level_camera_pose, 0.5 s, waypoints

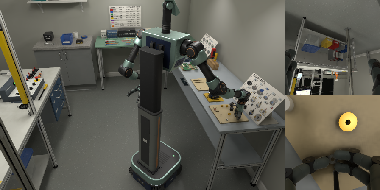R 794 1103 1360, 0 100 0, 23 0 97, 8, tips 0 -14 129, 12 10 131, -12 10 130. L -103 1083 1639, -60 65 -47, 62 0 -79, 126, tips 0 75 145, 12 -74 147, -12 -74 147. Base. Camera 1964, 0 54 84, 100 1 0
R699776590500600500523500597008t500500500i500500500m500500500 L474771660440565453562500421126t500500500i500500500m500500500 B500500500

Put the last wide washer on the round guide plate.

R698759591500600500523500597000t500503498i500497499m500497499
